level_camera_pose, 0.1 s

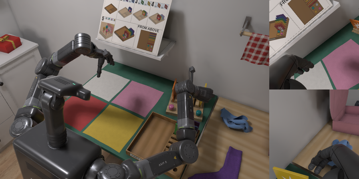R 362 814 859, 20 74 64, 95 0 -30, 28, tips 15 25 124, 24 68 125, 6 68 125, -10 40 66, -21 39 59. L -167 643 875, 0 100 0, -51 0 -86, 96, tips 15 12 123, 21 -106 124, 4 -106 125, -13 -107 122, -28 -104 102. Base. Camera 956, -2 67 74, 100 3 0
R591703465520574564595500470028t500500500i500500500m500500500r500500500l500500500 L458661469500600500449500414096t500500500i500500500m500500500r500500500l500500500 B500500500

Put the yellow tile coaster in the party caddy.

R591706467521574563595500468028r500500499
